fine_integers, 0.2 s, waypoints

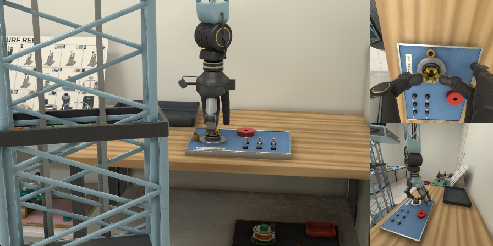R 432 -398 58, -1 -1 -100, 94 -34 0, 33, tips 0 -30 158, 30 100 174, 0 26 160, -30 101 174. Camera -1277 20 580, 94 -18 -28, -19 -98 -1
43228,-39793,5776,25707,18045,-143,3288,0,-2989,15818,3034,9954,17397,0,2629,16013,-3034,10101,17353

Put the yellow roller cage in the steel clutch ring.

43322,-39763,5559,25713,18039,-138,1821,0,-2751,15710,3034,9940,17407,0,2151,15850,-3034,10125,17342
